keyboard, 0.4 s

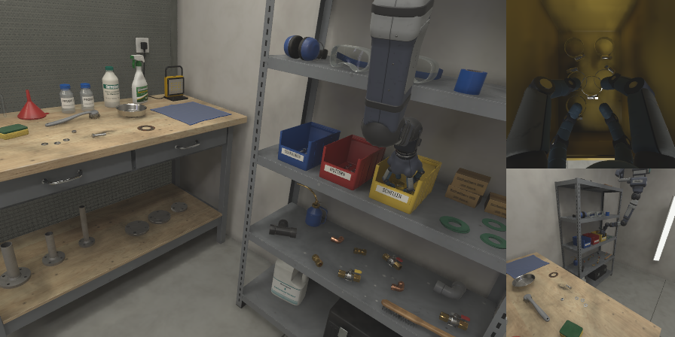R 560 478 1013, 33 87 38, 12 36 -93, 48, tips 0 -32 147, 32 0 147, -1 32 147, -32 0 146. Base. Camera 537, 4 42 91, 100 -9 0

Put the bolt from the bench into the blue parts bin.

> a45 r48 s52
